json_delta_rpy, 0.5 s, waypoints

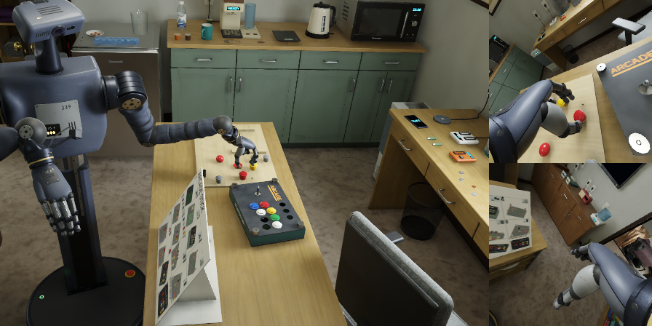R 500 -34 352, 0 0 -100, 97 26 0, 96, tips 15 -12 123, 21 106 124, 4 106 125, -13 107 122, -28 104 102. L 86 671 95, 1 0 -100, 9 -100 0, 47, tips 16 -16 124, 24 -77 125, 6 -78 125, -10 -40 66, -21 -39 59. Base. Camera 1470 -32 1130, -74 38 -55, 41 91 7

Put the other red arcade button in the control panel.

{"right": {"position": {"x": -0.1, "y": -0.2, "z": -0.1}, "thumb": {"thumb_x": 0.0, "thumb_y": 0.1, "thumb_z": 0.0}}, "left": {"position": {"x": -19.6, "y": 1.7, "z": -37.1}, "rotation": {"roll": 0.0, "pitch": 0.6, "yaw": 0.9}, "thumb": {"thumb_x": -0.2, "thumb_y": 0.0, "thumb_z": 0.0}, "ring": {"ring_x": 0.0, "ring_y": 0.0, "ring_z": 0.1}, "little": {"little_x": 0.1, "little_y": -0.1, "little_z": 0.0}}, "base": {"forward": -0.1, "left": 0.0, "turn_left": 0.0}}
